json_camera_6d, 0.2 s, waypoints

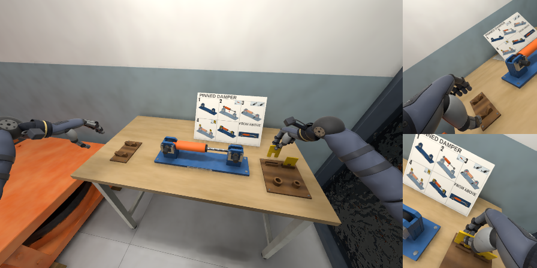R 345 57 619, -25 74 63, 16 -60 78, 0, tips 15 40 124, 23 54 126, 6 54 125, -10 40 59, -21 40 53. L -466 19 582, 25 59 76, -36 79 -49, 62, tips 15 -9 124, 21 -86 125, 4 -85 125, -13 -86 121, -27 -88 109. Head 1 37. Camera 568, 0 -80 -60
{"right": {"position": [0.345, 0.057, 0.619], "rotation": [-0.954, -0.297, -0.028, 0.165, -0.604, 0.780], "gripper": 0.000, "thumb": [0.015, 0.040, 0.124], "index": [0.023, 0.054, 0.126], "middle": [0.006, 0.054, 0.125], "ring": [-0.010, 0.040, 0.059], "little": [-0.021, 0.040, 0.053]}, "left": {"position": [-0.466, 0.019, 0.582], "rotation": [0.897, 0.152, -0.415, -0.362, 0.791, -0.493], "gripper": 0.062, "thumb": [0.015, -0.009, 0.124], "index": [0.021, -0.086, 0.125], "middle": [0.004, -0.085, 0.125], "ring": [-0.013, -0.086, 0.121], "little": [-0.027, -0.088, 0.109]}, "head": [0.023, 0.645]}

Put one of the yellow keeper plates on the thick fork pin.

{"right": {"position": [0.302, 0.043, 0.587], "rotation": [-0.954, -0.298, -0.035, 0.164, -0.617, 0.770], "gripper": 0.000, "thumb": [0.017, 0.060, 0.116], "index": [0.021, 0.044, 0.122], "middle": [0.005, 0.046, 0.121], "ring": [-0.010, 0.040, 0.058], "little": [-0.021, 0.041, 0.052]}, "left": {"position": [-0.466, 0.019, 0.582], "rotation": [0.897, 0.151, -0.416, -0.362, 0.792, -0.492], "gripper": 0.062, "thumb": [0.015, -0.009, 0.124], "index": [0.021, -0.086, 0.125], "middle": [0.004, -0.086, 0.125], "ring": [-0.012, -0.086, 0.121], "little": [-0.027, -0.088, 0.109]}, "head": [0.024, 0.645]}
